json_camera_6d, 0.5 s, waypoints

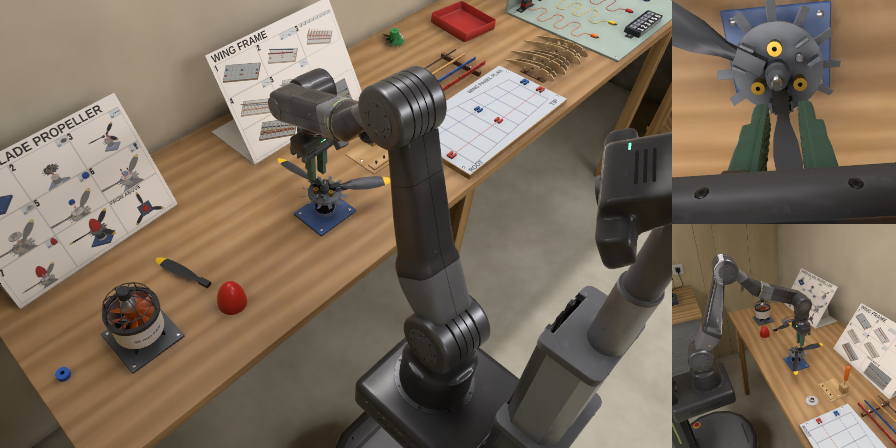R -45 -123 1370, 0 67 75, -71 52 -47, 21. Base. Camera 1068, 0 -67 -75
{"arm": {"position": [-0.045, -0.123, 1.370], "rotation": [0.700, 0.534, -0.475, -0.714, 0.520, -0.468], "gripper": 0.021}, "base": [0.000, 0.000, 0.000]}

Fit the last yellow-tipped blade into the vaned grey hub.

{"arm": {"position": [-0.117, -0.071, 1.325], "rotation": [0.760, 0.485, -0.433, -0.650, 0.566, -0.507], "gripper": 0.030}, "base": [0.000, 0.000, 0.000]}
